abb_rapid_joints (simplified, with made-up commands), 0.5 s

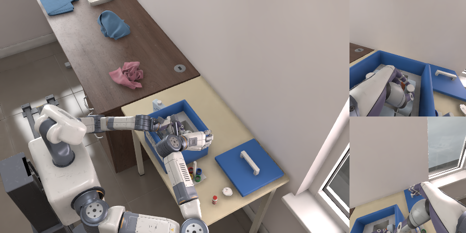R joints 87 42 -70 122 -135 81 -54, 576 -63 362, 40 63 -66, 85 -53 0, 96, tips 15 -12 123, 21 106 124, 4 106 125, -13 107 122, -28 104 102. L joints 34 28 -40 119 12 -78 98, 587 71 175, 38 -60 -70, -85 -53 0, 8, tips 15 -31 124, 15 -63 126, 7 -45 62, -10 -43 56, -22 -42 51. Torso joints 636. Base. Camera 62 -807 1557, 31 56 -77, 87 -49 -1
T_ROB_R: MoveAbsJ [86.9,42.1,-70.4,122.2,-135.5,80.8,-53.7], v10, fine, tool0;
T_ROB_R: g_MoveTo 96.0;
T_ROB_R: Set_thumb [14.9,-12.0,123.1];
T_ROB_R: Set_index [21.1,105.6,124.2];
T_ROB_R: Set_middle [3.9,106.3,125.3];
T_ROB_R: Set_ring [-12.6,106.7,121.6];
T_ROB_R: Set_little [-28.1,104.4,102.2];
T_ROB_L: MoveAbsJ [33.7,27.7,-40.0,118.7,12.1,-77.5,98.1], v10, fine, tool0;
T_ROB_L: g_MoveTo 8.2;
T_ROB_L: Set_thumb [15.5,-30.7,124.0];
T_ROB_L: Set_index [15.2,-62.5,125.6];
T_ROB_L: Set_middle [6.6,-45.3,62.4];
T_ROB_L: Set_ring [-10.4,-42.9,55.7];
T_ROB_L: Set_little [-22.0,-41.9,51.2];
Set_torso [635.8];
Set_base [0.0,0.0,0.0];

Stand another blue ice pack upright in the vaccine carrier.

T_ROB_R: MoveAbsJ [86.9,42.0,-70.4,122.0,-135.5,80.7,-53.7], v10, fine, tool0;
T_ROB_L: MoveAbsJ [33.5,27.5,-40.2,118.3,11.6,-76.9,98.1], v10, fine, tool0;
T_ROB_L: g_MoveTo 13.3;
T_ROB_L: Set_thumb [15.2,-26.8,124.4];
T_ROB_L: Set_index [15.0,-67.2,125.9];
T_ROB_L: Set_middle [6.6,-45.4,62.3];
T_ROB_L: Set_ring [-10.7,-43.3,55.4];
T_ROB_L: Set_little [-21.3,-41.1,51.5];
Set_base [0.0,-0.2,0.0];
